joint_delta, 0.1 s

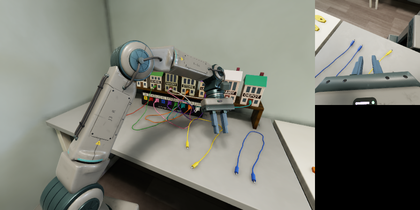R joints 23 30 -24 80 -22 90 120, 364 -394 121, -59 -20 -78, -32 95 0, 24. Torso joints 309. Base. Camera -112 -253 430, 88 19 -43, 21 -98 1

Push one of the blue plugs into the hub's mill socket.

R533539480466534528534500 B500500500
